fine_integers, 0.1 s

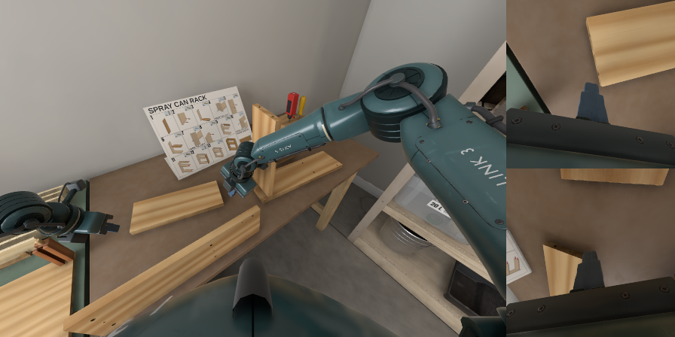R 497 73 55, 21 28 -94, -65 -67 -35, 0. L 362 409 56, 35 -7 -93, -7 -100 5, 0. Base. Head 0 42. Camera 113 0 516, 74 0 -67, 0 -100 0
49702,7329,5521,-25918,10334,-1320,0,36236,40919,5575,30308,-926,5578,0,0,0,0,-9,7346

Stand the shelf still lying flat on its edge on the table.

49603,8119,5018,-25839,10317,-1272,0,36336,41018,4975,30310,-923,5578,0,8,-16,0,-6,7346
